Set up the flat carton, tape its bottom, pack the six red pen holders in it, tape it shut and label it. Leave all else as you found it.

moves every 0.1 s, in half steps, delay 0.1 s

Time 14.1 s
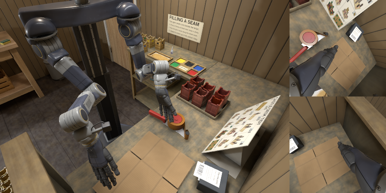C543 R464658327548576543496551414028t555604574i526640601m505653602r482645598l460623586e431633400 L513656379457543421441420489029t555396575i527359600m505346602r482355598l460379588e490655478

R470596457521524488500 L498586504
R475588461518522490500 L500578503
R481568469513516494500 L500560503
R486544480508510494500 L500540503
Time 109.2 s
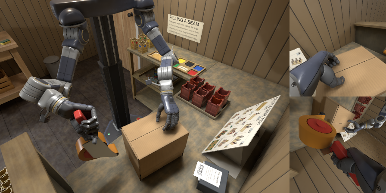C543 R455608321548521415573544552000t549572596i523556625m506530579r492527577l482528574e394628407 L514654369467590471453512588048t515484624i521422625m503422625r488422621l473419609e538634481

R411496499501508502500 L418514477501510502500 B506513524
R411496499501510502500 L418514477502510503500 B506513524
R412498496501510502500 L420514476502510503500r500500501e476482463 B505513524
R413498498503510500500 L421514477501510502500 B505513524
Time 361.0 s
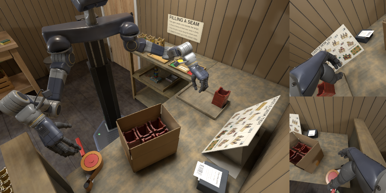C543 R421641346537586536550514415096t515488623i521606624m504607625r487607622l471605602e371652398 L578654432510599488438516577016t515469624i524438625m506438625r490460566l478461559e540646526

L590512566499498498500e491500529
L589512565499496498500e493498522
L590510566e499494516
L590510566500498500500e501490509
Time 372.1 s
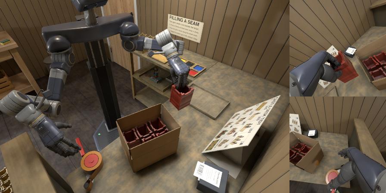C543 R421641346537586536550514415096t515488623i521606624m504607625r487607622l471605602e371652398 L532628403508599486449516585003t515463624i523446626m506446625r490457556l478458551e548620490

L403496438498506501500t501482493e473476412
L402498439500506500500e465480412
L402498439500508500500e454478410
L403494438497508500500e449476416
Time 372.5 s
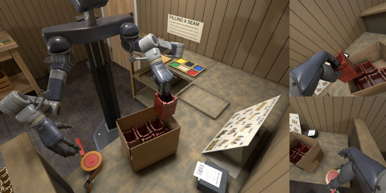C543 R421642346537586536550514415096t515488623i521606624m504607625r487607622l471605602e371652398 L513628391507599486453516587003t515463624i523446626m506446625r490457556l478458551e543616475

L409498444497506500500e447486425
L417498448497506500500e445488431
L435498460e456486450
L457498474500502500500
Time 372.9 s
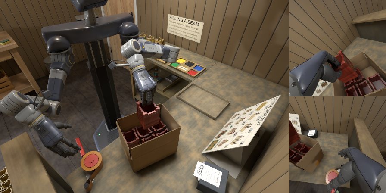C543 R421641346537586536550514415096t515488623i521606624m504607625r487607622l471605602e371652398 L491627376507599485458517589003t514463624i523446626m506446625r490457556l478458551e529611456

L478498489
hold
hold
hold
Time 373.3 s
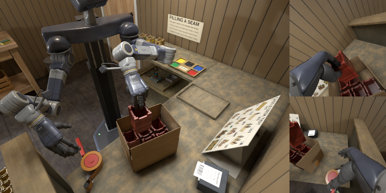C543 R421641346537586536550514415096t515488623i521606624m504607625r487607622l471605602e371652398 L487627373507599485458516589003t514463624i523446626m506446625r490457556l478458551e527610454

hold
L502498503
L503498505
L503498505
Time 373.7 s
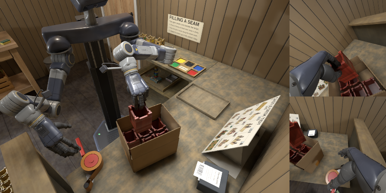C543 R421641346537586536550514415096t515488623i521606624m504607625r487607622l471605602e371652398 L488627373507599485458516589003t514463624i523446626m506446625r490457556l478458551e527610454

hold
hold
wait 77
Li499509496m500510494
hold
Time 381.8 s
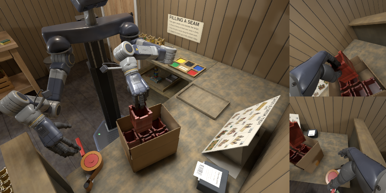C543 R421641346537586536550514415096t515488623i521606624m504607625r487607622l471605602e371652398 L488627373507599485458516589003t515463624i523446626m506446625r490457556l478458551e527610454

hold
hold
hold
hold
Lt502482493i498508497m498512494
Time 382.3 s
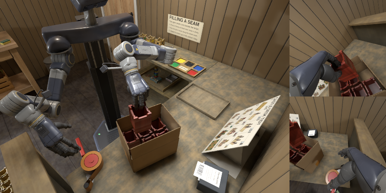C543 R421641346537586536550514415096t515488623i521606624m504607625r487607622l471605602e371652398 L488627373507599485458516589003t515463624i525447625m507445625r490457556l478458551e527610454

hold
hold
hold
hold
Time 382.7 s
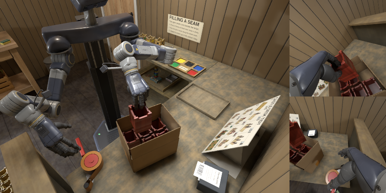C543 R421641346537586536550514415096t515488623i521606624m504607625r487607622l471605602e371652398 L488627373507599485458516589003t515463624i525446625m507445625r490457556l478458551e527610454

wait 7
Lt503482493i497508497
hold
hold
hold
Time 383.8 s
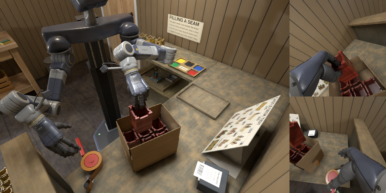C543 R421641346537586536550514415096t515488623i521606624m504607625r487607622l471605602e371652398 L488627373507599485458516589003t516463624i524446626m507446625r490457556l478458551e527610454

hold
Li497510496m498511494
hold
hold
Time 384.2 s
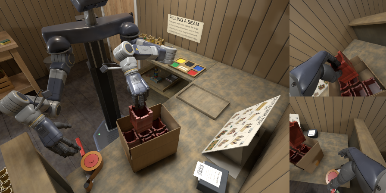C543 R421641346537586536550514415096t515488623i521606624m504607625r487607622l471605602e371652398 L488627373507599485458516589003t516463624i524445626m506446625r490457556l478458551e527610454

Lm500509495
hold
hold
hold
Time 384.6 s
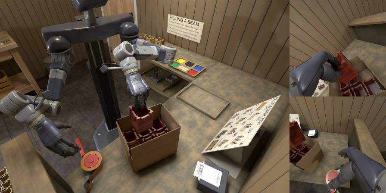C543 R421641346537586536550514415096t515488623i521606624m504607625r487607622l471605602e371652398 L488627373507599485458516589003t516463624i524445626m506446625r490457556l478458551e527610454

hold
hold
hold
Lt501482493
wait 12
Lt500483493
hold
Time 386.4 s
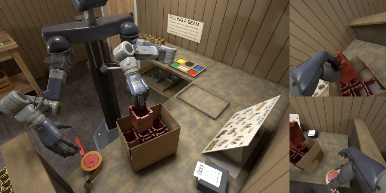C543 R421641346537586536550514415096t515488623i521606624m504607625r487607622l471605602e371652398 L488627373507599485458516589003t516463624i523445626m506446625r490457556l478458551e527610454

hold
hold
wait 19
L497512495498498501500
L490530485498496501500
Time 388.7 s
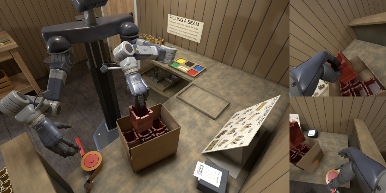C543 R421641346537586536550514415096t515488623i521606624m504607625r487607622l471605602e371652398 L488627373507599485458516589003t515463623i523446626m506446625r490457556l478458551e527611454

L483552475500494500500
L479568466500494500500
L480582465501496502500e473538480
L483590468502498503500e477540484
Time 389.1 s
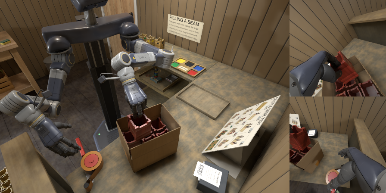C543 R421641346537586536550514415096t515488623i521606624m504607625r487607622l471605602e371651398 L484640366507599486454516587003t515463623i523446626m506446625r490457556l478458551e522618449

L488596479502498503500e485540493
L492598489503500500500
L497598495
L498598501
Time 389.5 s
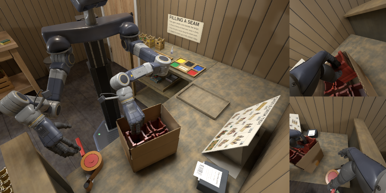C543 R421641346537586536550514415096t515488623i521606624m504607625r487607622l471605602e371651398 L481662361506599489453513587003t515464623i523447625m506446625r490457556l478458551e519628449

L501588504e497544510
L503574505e497536510
L503556505e499526508
L503542508e499518506
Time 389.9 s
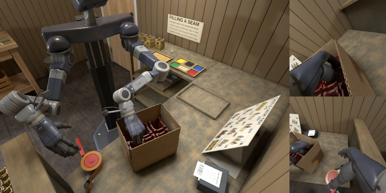C543 R421641346537586536550514415096t515488623i521606624m504607625r487607622l471605602e371652398 L481681362506599489453513588003t514464623i523447625m506446625r490457556l478458551e519636451

L503530508
L503522508
L502516506
L502512506
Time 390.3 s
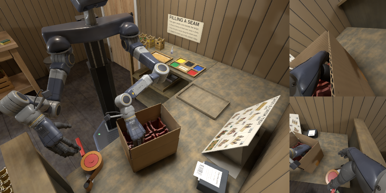C543 R421641346537586536550514415096t515488623i521606624m504607625r487607622l471605602e371652398 L482687363506599489453512587003t514464623i523447625m506446625r490457556l478458551e519639452

hold
hold
L500502503
hold
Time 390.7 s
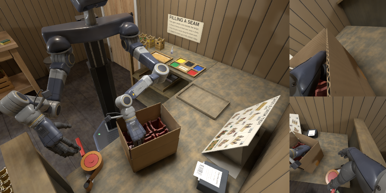C543 R421641346537586536550514415096t515488623i521606624m504607625r487607622l471605602e371652398 L482688363505599490453511588003t514464623i523447625m506446625r490457556l478458551e519639452

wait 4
Lt501488496i499506498m499507496
Lt500497499i500501499m500502499
Lt500501500i500499500m500499500
Lt500502500i500498500m500498500
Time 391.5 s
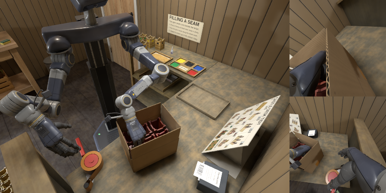C543 R421641346537586536550514415096t515488623i521606624m504607625r487607622l471605602e371652398 L482689363505599490453511588004t514464624i524446625m506445625r490457556l478458551e519639452

Lt500503500i500497500m500496500
Lt500504500i500496500m500496500
hold
Lt500503500
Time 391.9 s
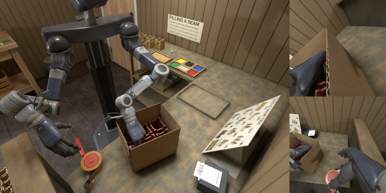C543 R421641346537586536550514415096t515488623i521606624m504607625r487607622l471605602e371652398 L482689363505599490453511588011t514468624i524442625m506441625r490457556l478458551e519639452

hold
Lt500502500
hold
hold
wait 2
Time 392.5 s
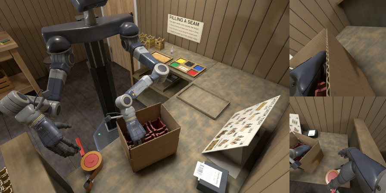C543 R421641346537586536550514415096t515488623i521606624m504607625r487607622l471605602e371652398 L482688363505599490453512588015t514470623i524441626m506440625r490457556l478458551e519639452

L500496503
L500486503
L500474503t501500500
L501460504
L502446503t500498500e505474494
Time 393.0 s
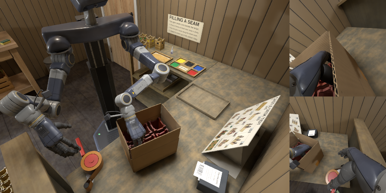C543 R421641346537586536550514415096t515488623i521606624m504607625r487607622l471605602e371652398 L482683363506599489453513587015t515471623i524441626m506440625r490457556l478458551e520638452

L502428503t500498500i500497500m500498500r500501502l500501501e507464493
L503412508t500498501r500502506l501502505e511456495
L506400515497500500500m500498500r500501504l500501504e513456498
L509394520496500498500r500503504l500501503e516454501
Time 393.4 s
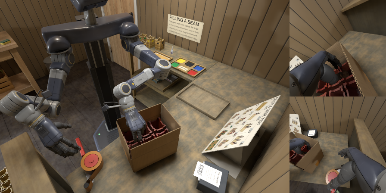C543 R421641346537586536550514415096t515488623i521606624m504607625r487607622l471605602e371652398 L483665364506599487453514587016t515469624i524438626m506438625r490459560l478460554e522629451

L512398521496500498500r500502504l501502503e514456502
L512410521496500498500l501502503e512460504
L508432519496500498500e511466505
L506456513r500500502l500500502
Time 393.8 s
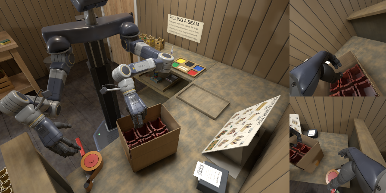C543 R421641346537586536550514415096t515488623i521606624m504607625r487607622l471605602e371652398 L485648368507599485453517587016t515468624i524438626m506438625r490461564l479462557e524621452

L502478506
Lr500499501
Lr500499501l500499501
hold
